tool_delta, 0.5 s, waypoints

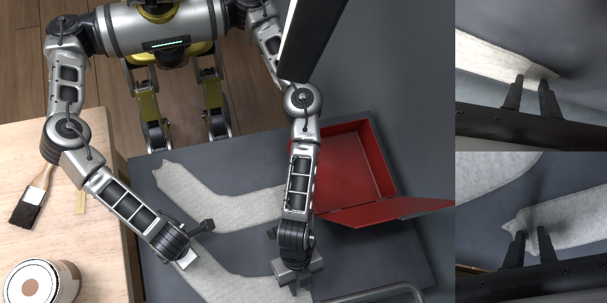R -102 929 53, 0 100 -1, 68 -1 -73, 21. L 193 925 -40, 20 82 -54, 94 0 35, 25. Base. Camera 943, 2 95 32, 100 -2 0

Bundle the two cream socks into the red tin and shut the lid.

R500511501500500500485 L502491501500500500482
